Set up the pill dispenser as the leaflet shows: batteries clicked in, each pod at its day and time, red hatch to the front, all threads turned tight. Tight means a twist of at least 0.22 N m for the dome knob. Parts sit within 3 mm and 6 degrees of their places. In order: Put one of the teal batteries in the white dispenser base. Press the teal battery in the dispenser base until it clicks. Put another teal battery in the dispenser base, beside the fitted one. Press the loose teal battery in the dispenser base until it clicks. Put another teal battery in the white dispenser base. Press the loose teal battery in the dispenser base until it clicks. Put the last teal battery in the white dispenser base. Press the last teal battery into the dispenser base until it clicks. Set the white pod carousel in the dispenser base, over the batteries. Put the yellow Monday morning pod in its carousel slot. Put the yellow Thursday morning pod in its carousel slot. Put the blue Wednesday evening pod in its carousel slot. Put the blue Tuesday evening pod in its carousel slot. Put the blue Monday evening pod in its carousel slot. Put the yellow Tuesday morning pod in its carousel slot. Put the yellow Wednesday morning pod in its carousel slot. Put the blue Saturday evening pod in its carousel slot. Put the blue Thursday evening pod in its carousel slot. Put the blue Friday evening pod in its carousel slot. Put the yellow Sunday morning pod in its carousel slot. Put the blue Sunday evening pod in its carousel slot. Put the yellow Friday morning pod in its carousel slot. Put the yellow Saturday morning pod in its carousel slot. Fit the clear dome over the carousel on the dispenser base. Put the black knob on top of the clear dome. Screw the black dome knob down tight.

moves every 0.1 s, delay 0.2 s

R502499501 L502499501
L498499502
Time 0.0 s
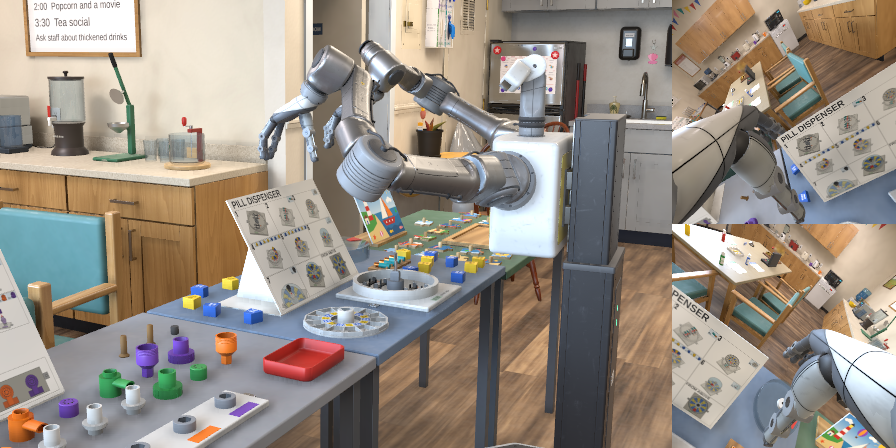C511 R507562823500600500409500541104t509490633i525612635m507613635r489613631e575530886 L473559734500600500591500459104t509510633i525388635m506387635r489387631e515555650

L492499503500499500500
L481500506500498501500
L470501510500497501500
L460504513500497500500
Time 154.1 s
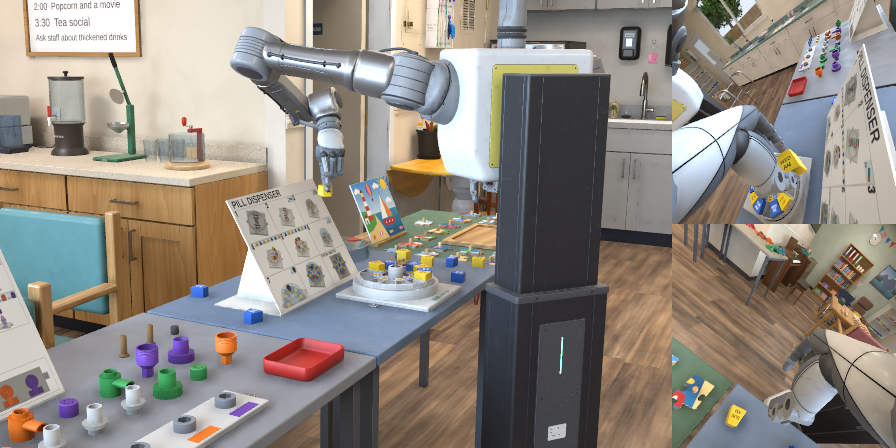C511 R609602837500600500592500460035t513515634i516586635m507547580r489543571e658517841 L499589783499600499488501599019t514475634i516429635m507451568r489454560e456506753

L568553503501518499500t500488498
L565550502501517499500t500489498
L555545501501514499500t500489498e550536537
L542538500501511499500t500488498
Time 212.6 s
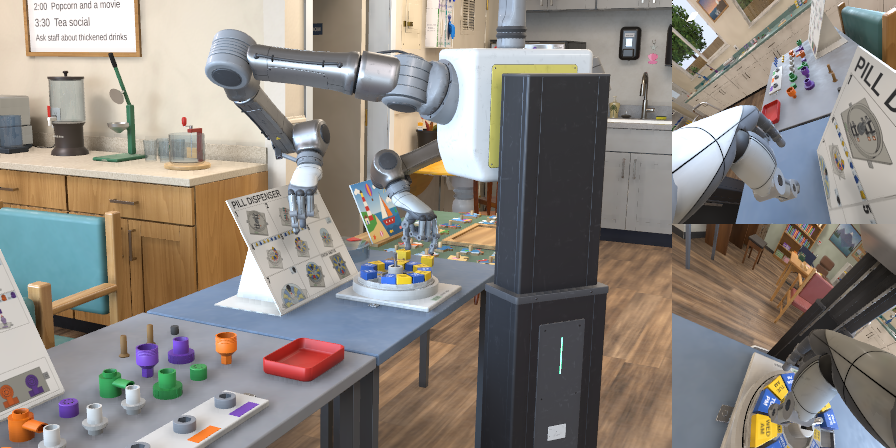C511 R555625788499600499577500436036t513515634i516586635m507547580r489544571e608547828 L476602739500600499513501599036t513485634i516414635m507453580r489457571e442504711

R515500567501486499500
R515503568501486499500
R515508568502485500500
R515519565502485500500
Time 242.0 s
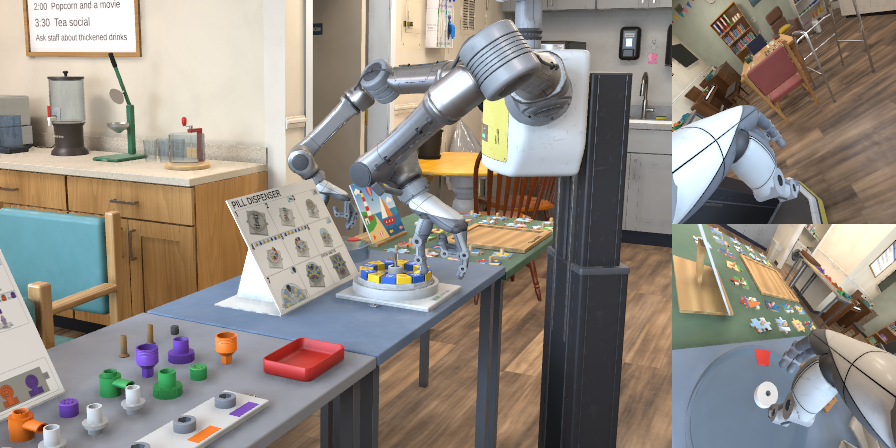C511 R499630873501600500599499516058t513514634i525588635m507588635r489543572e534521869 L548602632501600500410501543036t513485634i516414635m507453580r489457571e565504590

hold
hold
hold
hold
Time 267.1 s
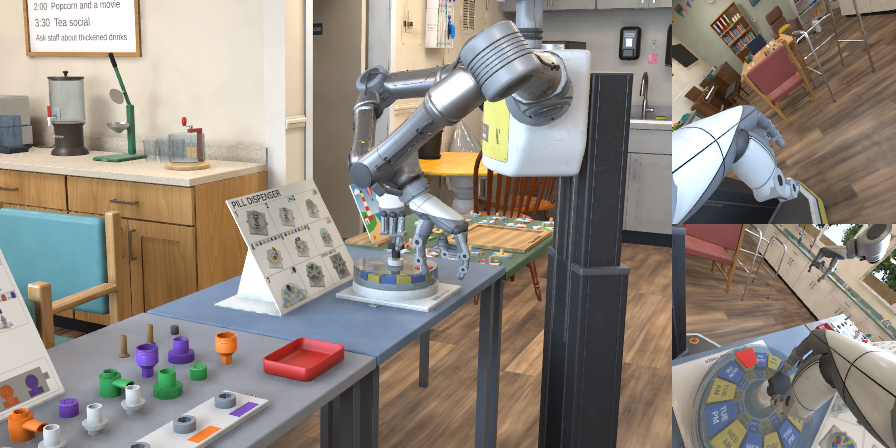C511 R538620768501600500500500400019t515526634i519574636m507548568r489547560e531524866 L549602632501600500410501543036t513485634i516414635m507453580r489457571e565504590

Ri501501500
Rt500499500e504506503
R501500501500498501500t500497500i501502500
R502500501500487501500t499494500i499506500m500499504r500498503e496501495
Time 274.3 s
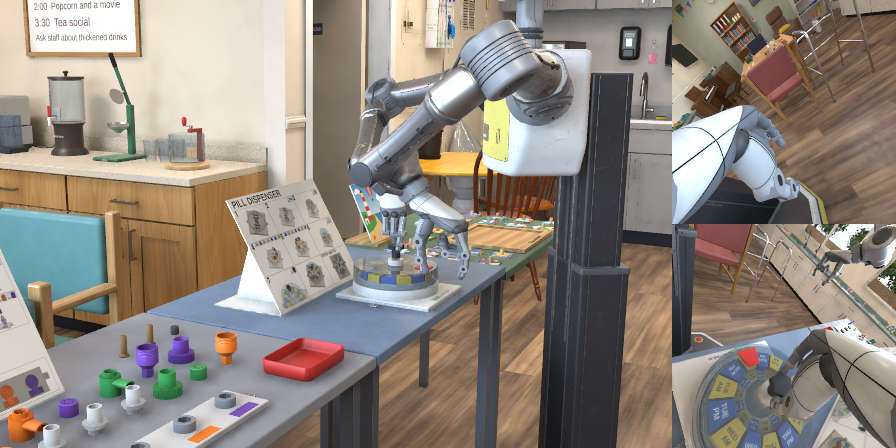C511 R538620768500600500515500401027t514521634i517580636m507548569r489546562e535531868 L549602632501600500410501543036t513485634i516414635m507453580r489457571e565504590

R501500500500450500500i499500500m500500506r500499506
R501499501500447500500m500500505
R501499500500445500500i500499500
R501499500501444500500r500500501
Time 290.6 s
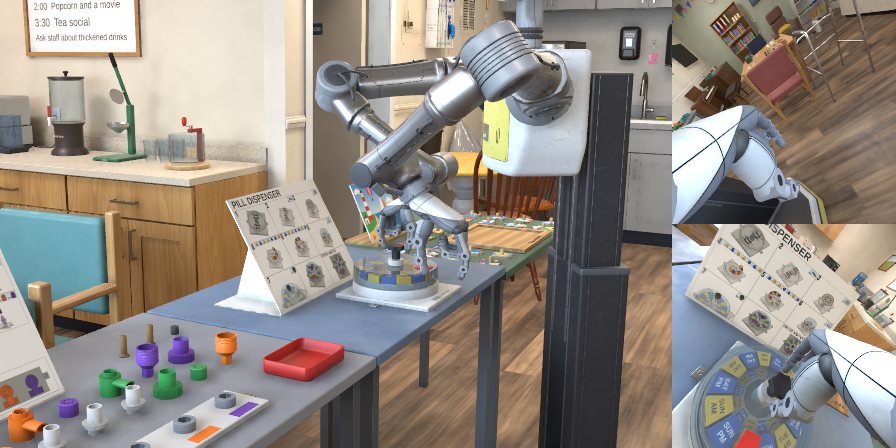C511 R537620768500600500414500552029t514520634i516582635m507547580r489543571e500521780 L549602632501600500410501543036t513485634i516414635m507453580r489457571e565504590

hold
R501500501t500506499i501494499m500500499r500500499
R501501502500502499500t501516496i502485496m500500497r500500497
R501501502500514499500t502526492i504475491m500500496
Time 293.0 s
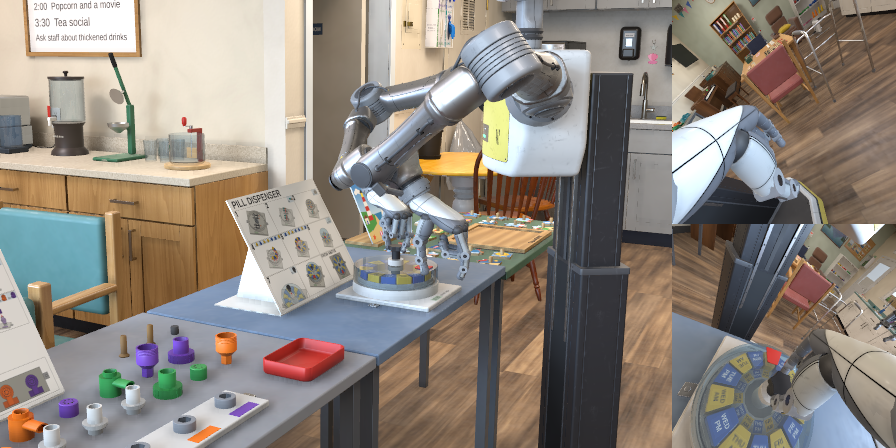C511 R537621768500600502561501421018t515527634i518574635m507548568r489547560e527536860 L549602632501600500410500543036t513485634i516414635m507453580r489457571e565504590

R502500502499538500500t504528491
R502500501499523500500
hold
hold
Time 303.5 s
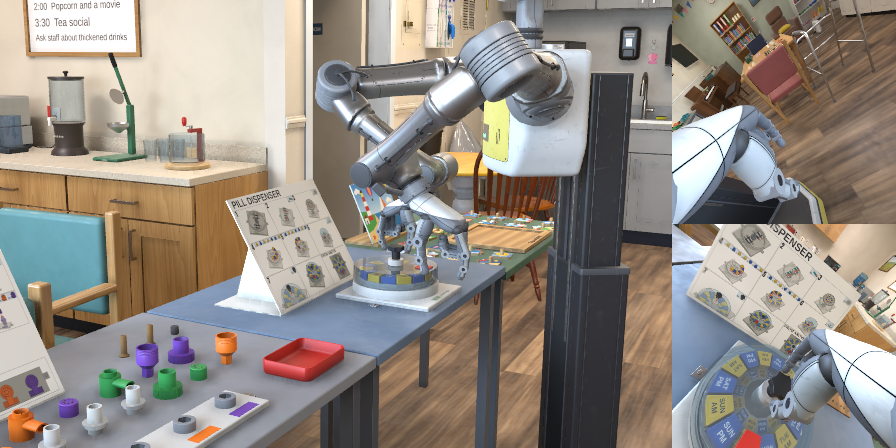C511 R537621768499600500414500551029t513519634i516582636m507547580r489543572e500521779 L549602632501600500410501543036t513485634i516414635m507453580r489457571e565504590

Rt501504500i500495500
R502499501t501507500i500492500
Rt502510500i500490500
Rt502509501i500494500
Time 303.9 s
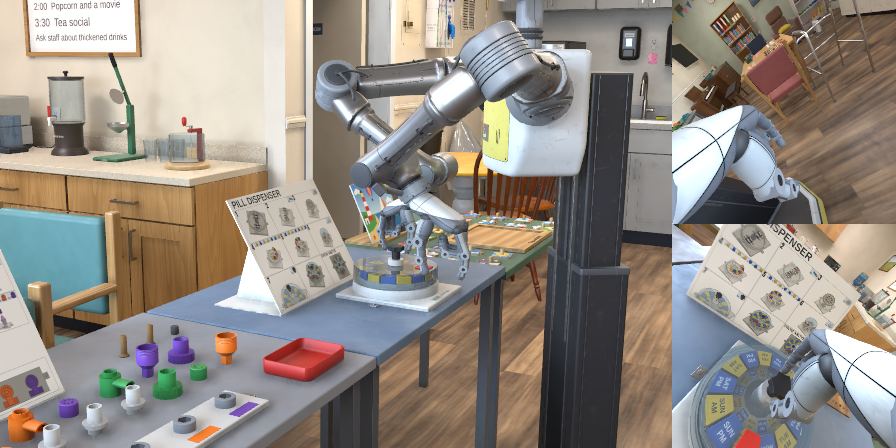C511 R537621768500600500414500551024t514522634i516578636m507547580r489543572e500521779 L549602632501600500410500543036t513485634i516414635m507453580r489457571e565504590

Rt499500500i500497499
R501500501t501510497i502486496m500500498r500500498
R501501501500511500500t501521493i503476492m500500496r500500497
R501500501499527500500t502527491i504472490r500500497
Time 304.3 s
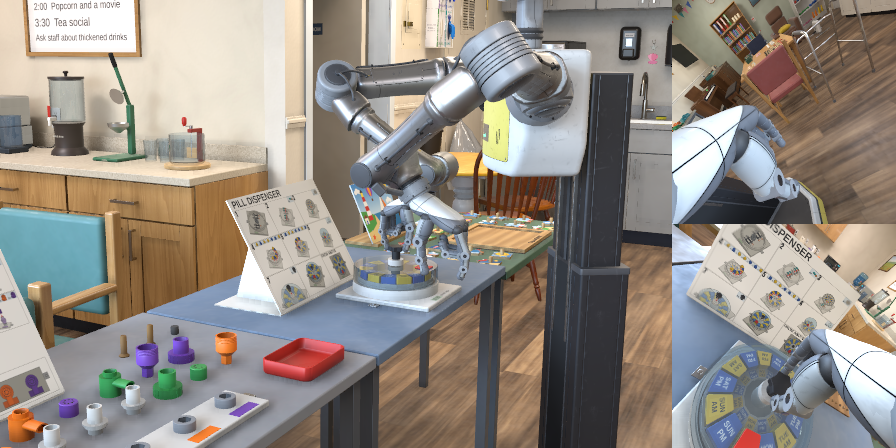C511 R537621768500600500414500551020t514525634i516575635m507547580r489543571e500521779 L549602632501600500410501543036t513485634i516414635m507453580r489457571e565504590

R501500501499542500500t502526492m500500497r500500497
R501500501500552500500t502527492i505471490m500500497r500500497e498514536
R501500501500557500500t502527492m500500497r500500497
R501500501499559500500t502527492m500500497r500500497
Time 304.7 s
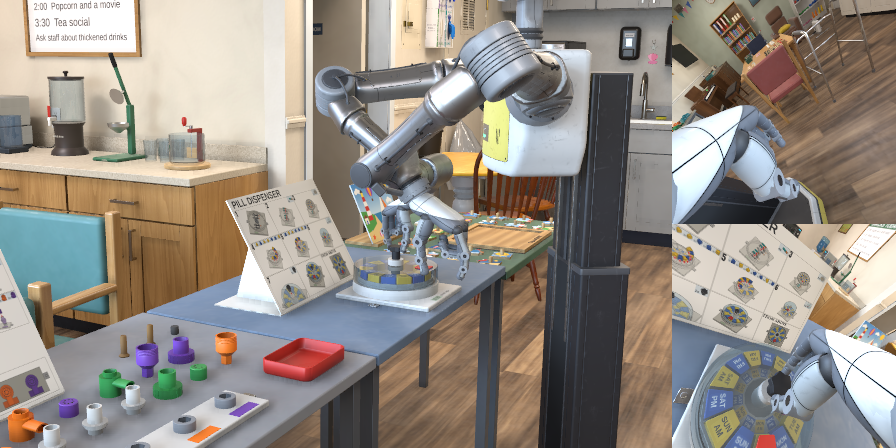C511 R537621768499600500454500589018t515526634i516574635m507547576r489543567e499526790 L549602632501600500410500543036t513485634i516414635m507453580r489457571e565504590

R501500501499559500500t502527491m500500497r500501497
R501500502499559500500t502527492m500500497r500501497e507511549
R501500502499558500500t502527491m500500497r500501497
R501500501499558500500t502527491i504472490m500500497
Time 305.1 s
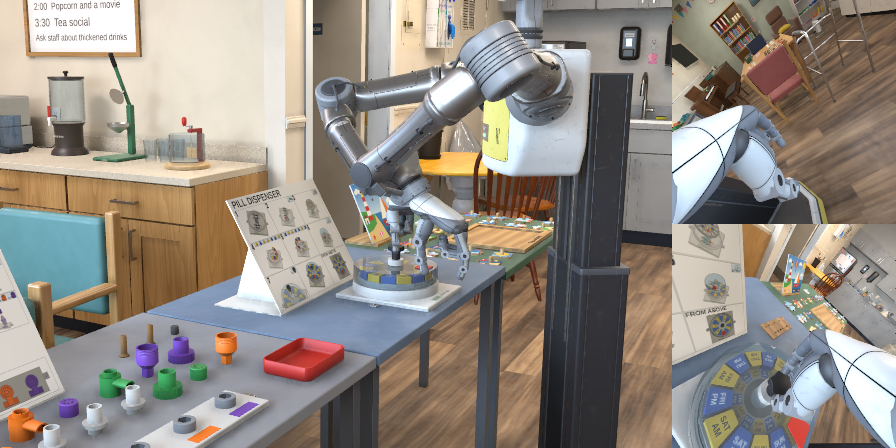C511 R538621768499600501528500596018t515526634i517573635m507548572r489544564e500531804 L549602632501600500410500543036t513485634i516414635m507453580r489457571e565504590

R501500502499551500500t502527491m500501497r500501498
R501500502499539500500t502527491
R501500502499532500500t502528491r500502499
R500500502499530500500t502528491i502473490
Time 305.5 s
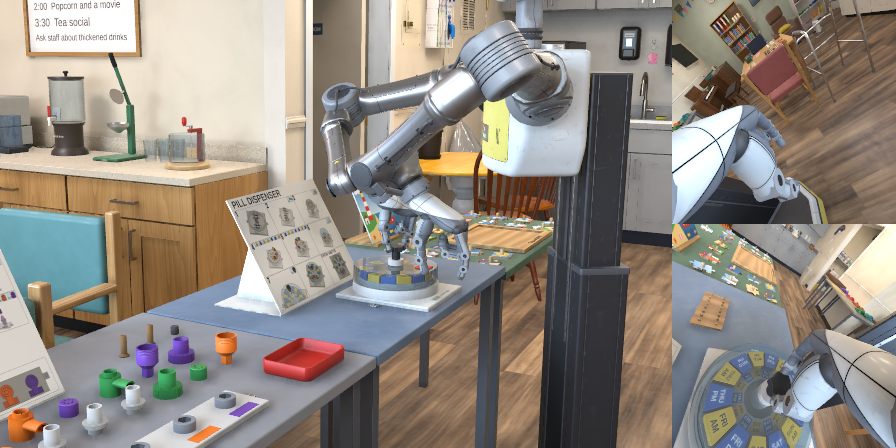C511 R538621768499600501588500548019t515526634i518573635m507548568r489545561e505536825 L549602632501600500410500543036t513485634i516414635m507453580r489457571e565504590

R501500502499530500500t502528491
R501500502499530501500t503528491
R501500501499531501500t503528492i505473491
R501500501499531500500t503528492
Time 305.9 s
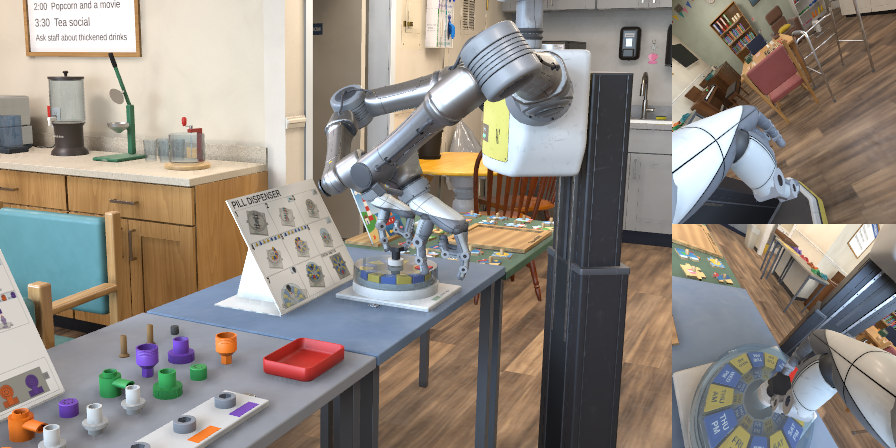C511 R538621768500600501600500499019t515526634i516573635m507548568r489547560e513537841 L549602632501600500410500543036t513485634i516414635m507453580r489457571e565504590

R501500502499530500500t503528492e518498527
R501500502500530500500t503529491
R502500502500531500500t503528491
R502500503499532501500t503528491
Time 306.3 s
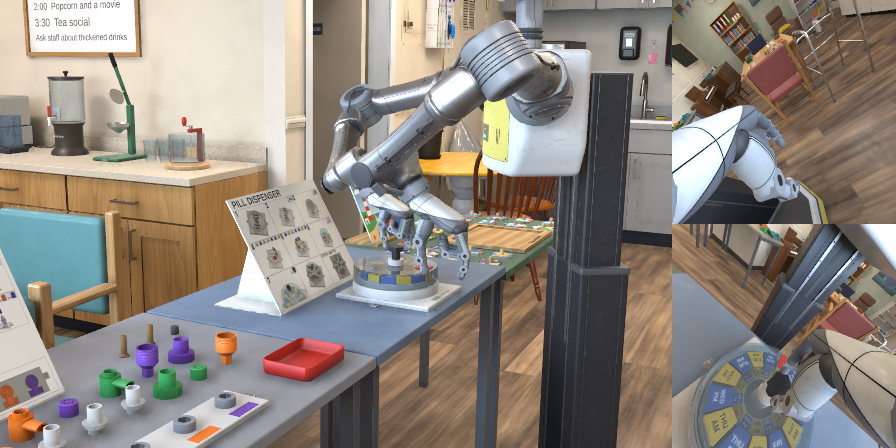C511 R538621768500600501590500456019t514525634i519573636m507548568r489547560e520537852 L549602631501600500410500543036t513485634i516414635m507453580r489457571e565504590

R502500503499531501500t503528491
R502500503499531501500t503528491
R502500502499523500500t504528491
Rt504529491
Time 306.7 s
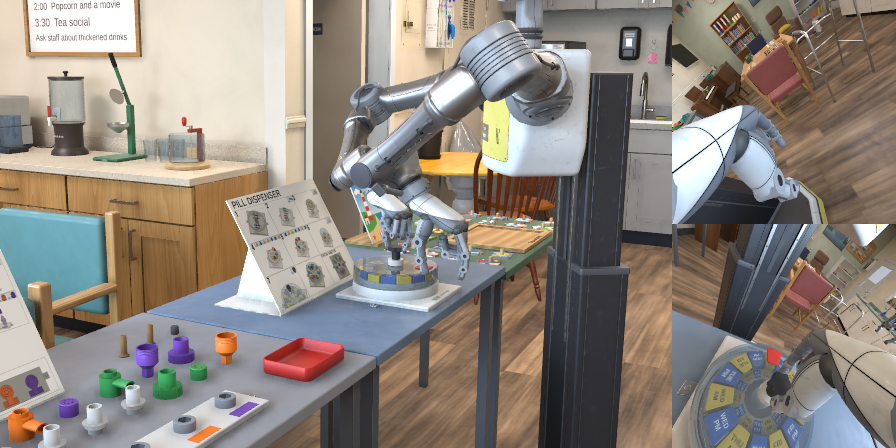C511 R538621768500600501567500425019t514525634i520573636m507548568r489547560e526536859 L549602632501600500410501543036t513485634i516414635m507453580r489457571e565504590

R502500502500504500500t504529491
hold
R502500502500502501500
hold
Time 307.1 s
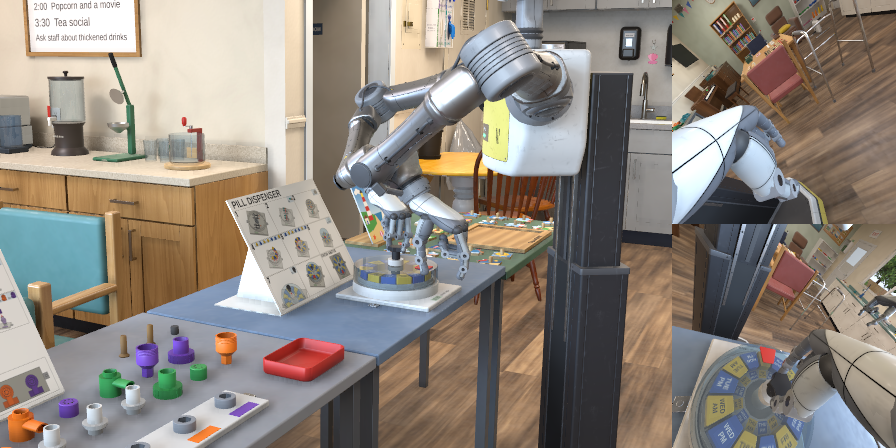C511 R538621768501600500556500417020t514525634i520573636m507548568r489547560e530535863 L549602632501600500410501543036t513485634i516414635m507453580r489457571e565504590

hold
R502500502500505500500
R502500502500509500500
R502500502500510501500
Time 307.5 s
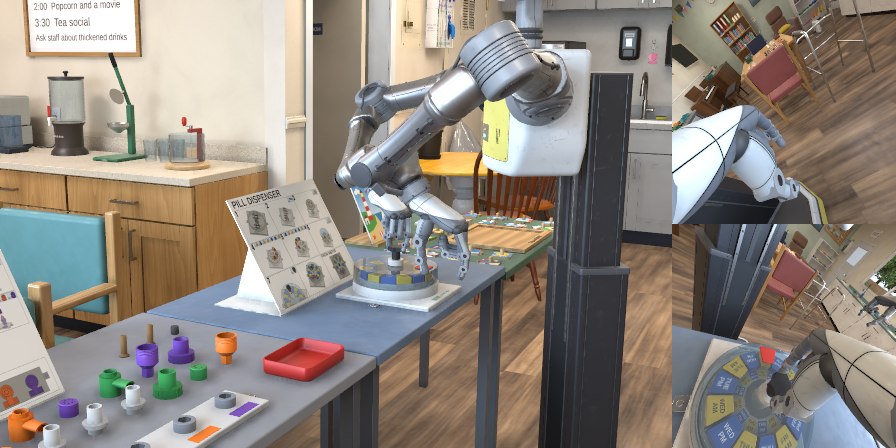C511 R538621768501600500554500416020t514525634i520573636m507548568r489547560e530535863 L549602632501600500410501543036t513485634i516414635m507453580r489457571e565504590

R502500502500510501500
Rt507529491
R502500502500504500500t507529491
Rt508530491
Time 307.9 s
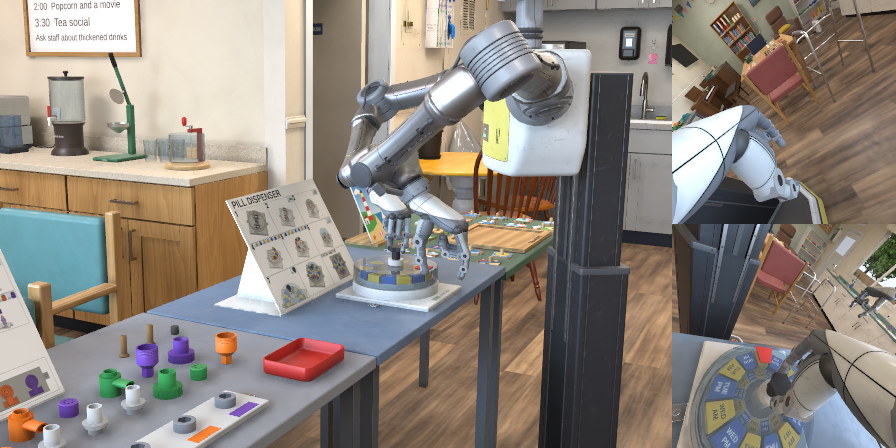C511 R538621768500600500546500411020t514524634i521573636m507548568r489547560e531534865 L549602632501600500410501543036t513485634i516414635m507453580r489457571e565504590

Rt508530491
Rt508530491
Rt508530491
Rt509530491i500473490
Rt509530491
Rt507523494i500478493
Rt502508499i500493499
R500500500500503500500t500500499i501500500
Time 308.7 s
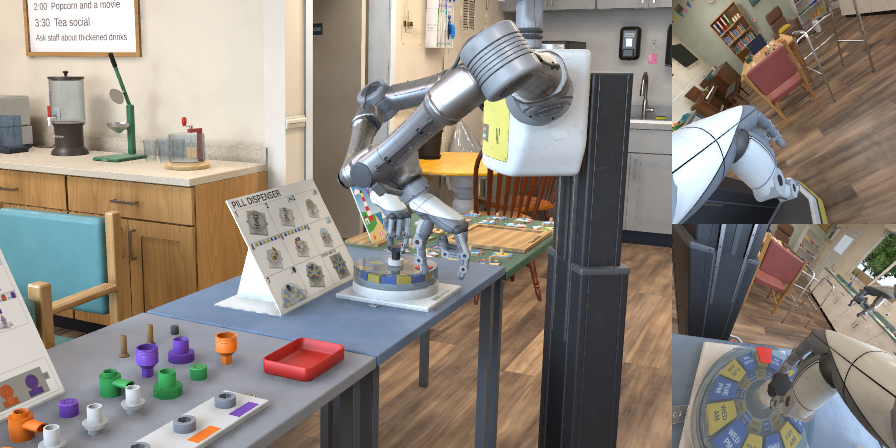C511 R538621768501600500546500411021t514524634i519573636m507548568r489547560e532534865 L549602632501600500410501543036t513485634i516414635m507453580r489457571e565504590

Rt500499500i501501500
R500499500
Ri500501500
R501498500t500498500i501502500
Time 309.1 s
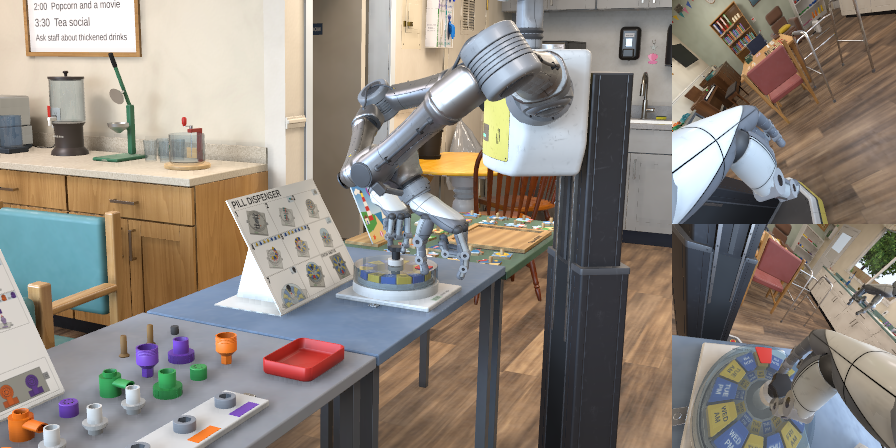C511 R538621768501600500544500410024t514522634i520575636m507548568r489547560e532534865 L549602632501600500410501543036t513485634i516414635m507453580r489457571e565504590

R501492501t499495500i499507500m500499504r500499503
R501485501t499492499i498512499m500499506r500499505
R502474501t499494500i496509500m500500506r500499506
R502464503t500497500m499500507r500499506e502474506
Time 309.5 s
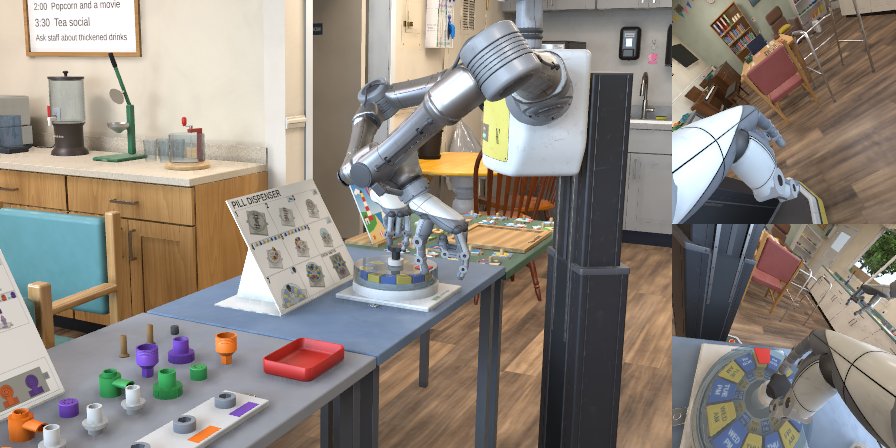C511 R538619768501600500543500410029t513519634i520580636m507548570r489546562e532533865 L549602632501600500410501543036t513485634i516414635m507453580r489457571e565504590

R502456513i498500500m499500506r500499505
R502454527t500501500m500499505r500498504
R503457545
R505464558m500500501r500499502
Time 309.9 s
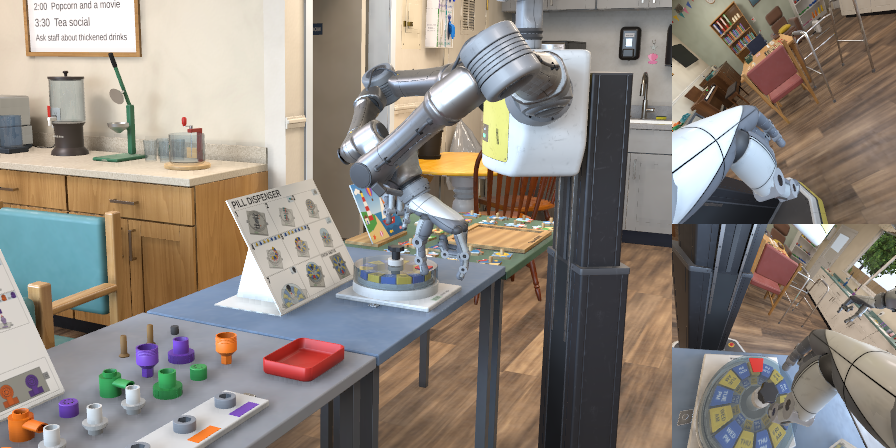C511 R538603772500600500543500410036t513514634i517586636m506547578r489545569e535522869 L548602632501600500410501543036t513485634i516414635m507453580r489457571e565504590

R506478561
R504492555
R502502539
R501506522
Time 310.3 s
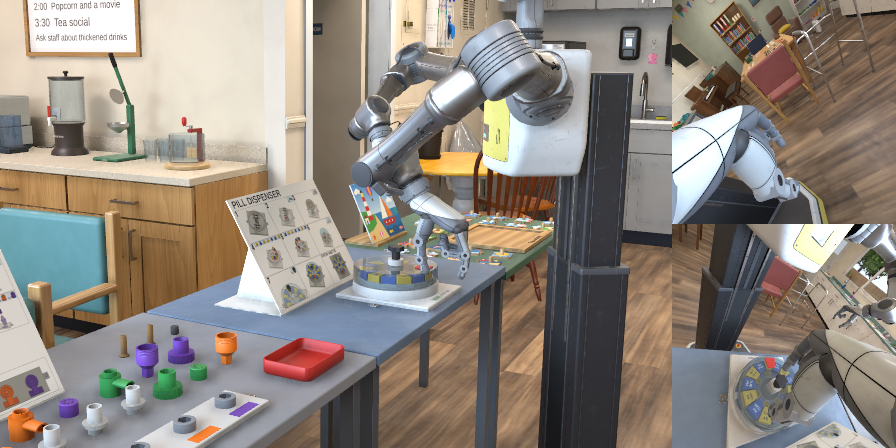C511 R540590798500600500543500410035t513515634i517586636m507547580r489543571e565504885 L549602632500600500410500543036t513485634i516414635m507453580r489457571e565504590

R501505509
R501502503
R501500501
hold
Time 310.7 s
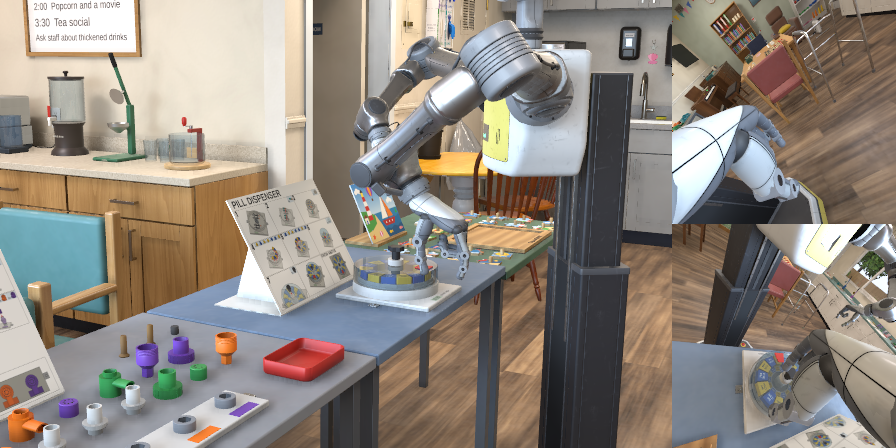C511 R540592803501600500543500410035t513515634i517586636m507547580r489543572e569503886 L548602632501600500410501543036t513485634i516414635m507453580r489457571e565504590

hold
hold
hold
hold
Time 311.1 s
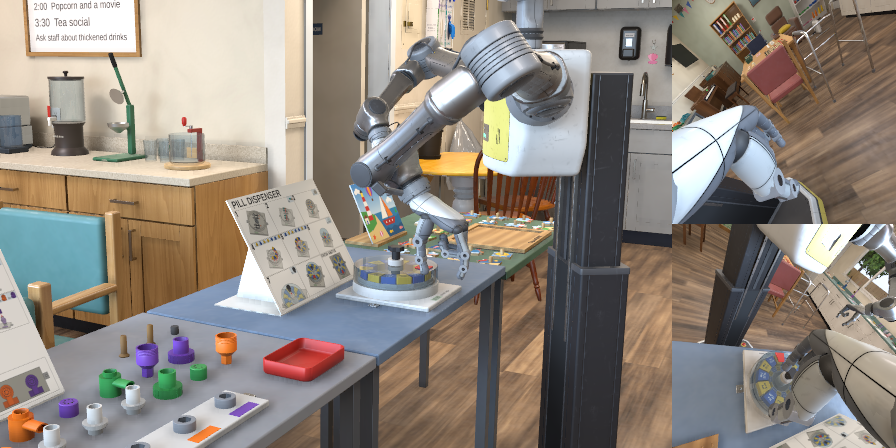C511 R540592804501600500543500410035t513515634i517586636m507547580r489543572e569503886 L549602632501600500410501543036t513485634i516414635m507453580r489457571e565504590

hold
hold
hold
hold
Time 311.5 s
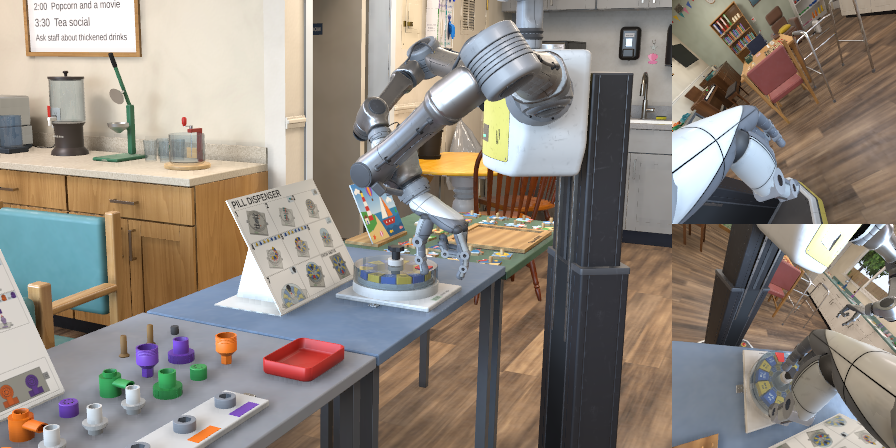C511 R540592803501600500543500410035t513515634i517586636m507547580r489543572e569503886 L549602632501600500410501543036t513485634i516414635m507453580r489457571e565504590

hold
hold
hold
hold
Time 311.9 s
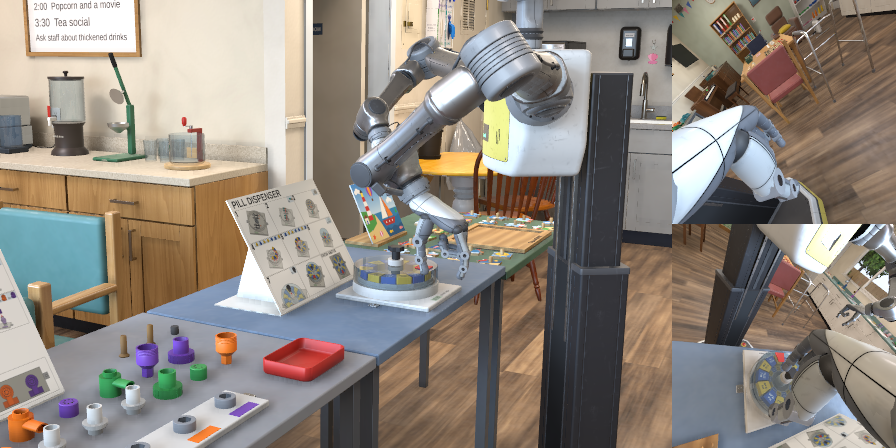C511 R540592803501600500543500410035t513515634i517586636m507547580r489543572e569503886 L549602632501600500410501543036t513485634i516414635m507453580r489457571e565504590

done
